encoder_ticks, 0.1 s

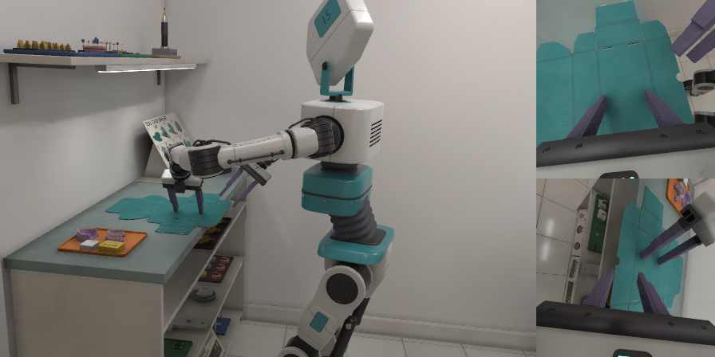R joints 68 38 -89 126 -142 60 -16, 437 10 46, 47 49 -74, 76 21 62, 50. L joints 76 42 -87 88 -83 57 -35, 542 110 19, 13 -48 -86, -96 -26 0, 80. Torso joints 363. Base. Camera -356 1538 547, 38 -90 -24, -92 -40 4
2826,2480,1036,3483,428,2727,1867,50,2917,2528,1056,3045,1102,2701,1653,80,363,0,0,2048

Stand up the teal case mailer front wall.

2793,2469,1005,3417,388,2667,1855,50,2909,2523,1050,3041,1095,2692,1652,80,363,0,0,2048
